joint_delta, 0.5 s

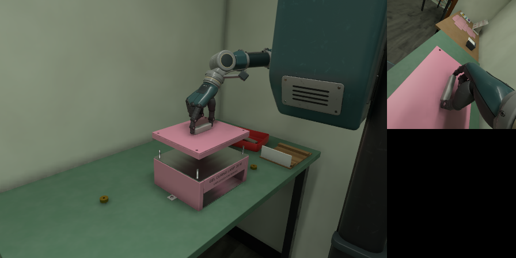R joints 63 58 -78 120 91 -55 -32, 405 -69 1006, 0 0 -100, 5 100 0, 50, tips 15 3 125, 14 91 125, 7 45 63, -10 43 56, -20 38 54. Torso joints 807. Camera -114 592 1322, 60 -71 -36, -76 -65 3

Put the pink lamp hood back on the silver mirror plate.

R471496486501469525500485t503545492i504456492m500500500r500500500l501500500
